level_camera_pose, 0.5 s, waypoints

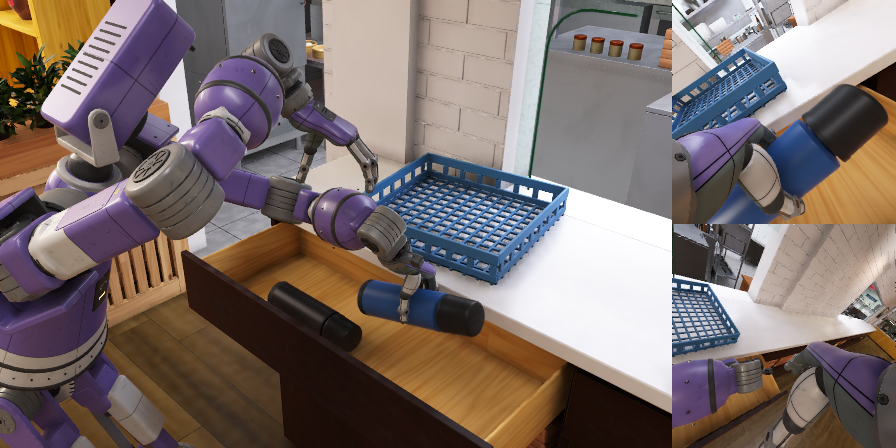R -9 453 994, 0 100 0, 99 0 -17, 96, tips 15 -12 123, 21 106 124, 4 106 125, -13 107 122. L 148 782 1074, -4 99 -14, -68 -13 -72, 64, tips 16 -7 124, 21 -85 125, 4 -86 125, -13 -88 122. Camera 991, -1 48 88, 100 2 0
R498613498500600500599500483096t500500500i500500500m500500500r500500500 L537695519496599486432487428064t500500500i500500500m500500500r500500500

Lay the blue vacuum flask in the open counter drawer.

L530720511480598500429486431049t499467494i500518498m500509499r500504500
